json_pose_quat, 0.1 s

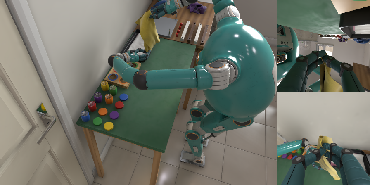R 478 -79 334, 82 22 -53, 21 -97 -7, 0, tips 0 -3 140, 12 4 144, -12 4 146. L 479 -45 110, -60 -78 -17, 79 -61 -1, 0, tips 0 4 144, 12 -2 145, -12 -5 146. Base. Camera 181 1010 1009, 21 -62 -76, -94 -33 1
{"right": {"position": [0.478, -0.079, 0.334], "rotation": [0.083, -0.872, -0.076, -0.476], "gripper": 0.000, "thumb": [0.000, -0.003, 0.140], "index": [0.012, 0.004, 0.144], "middle": [-0.012, 0.004, 0.146]}, "left": {"position": [0.479, -0.045, 0.110], "rotation": [0.282, 0.684, 0.339, -0.581], "gripper": 0.000, "thumb": [0.000, 0.004, 0.144], "index": [0.012, -0.002, 0.145], "middle": [-0.012, -0.005, 0.146]}, "base": [0.000, 0.000, 0.000]}

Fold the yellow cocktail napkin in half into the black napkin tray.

{"right": {"position": [0.478, -0.082, 0.332], "rotation": [0.084, -0.876, -0.061, -0.472], "thumb": [0.000, 0.017, 0.127], "index": [0.012, -0.012, 0.134], "middle": [-0.012, -0.019, 0.132]}, "left": {"position": [0.478, -0.037, 0.113], "rotation": [0.283, 0.693, 0.348, -0.564], "thumb": [0.000, -0.024, 0.124], "index": [0.012, 0.019, 0.133], "middle": [-0.012, 0.019, 0.132]}}
